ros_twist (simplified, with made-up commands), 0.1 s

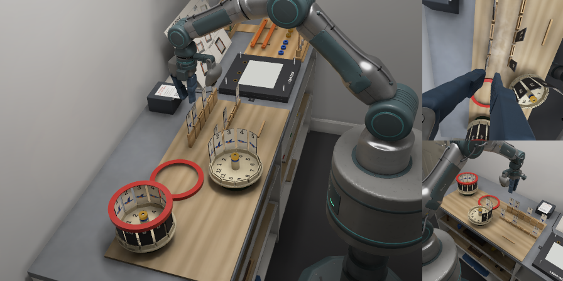R 616 -283 232, 0 0 -100, -90 44 0, 16. Base. Camera 455 1032 1175, 6 -75 -65, -100 -2 -7

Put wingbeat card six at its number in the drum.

twist: {linear: {x: 0.026, y: -0.021, z: -0.094}, angular: {x: 0.01, y: 0.01, z: 0.29}}
gripper: {position: 0.016}
cmd_vel: {linear: {x: 0.000, y: 0.000}, angular: {z: 0.00}}
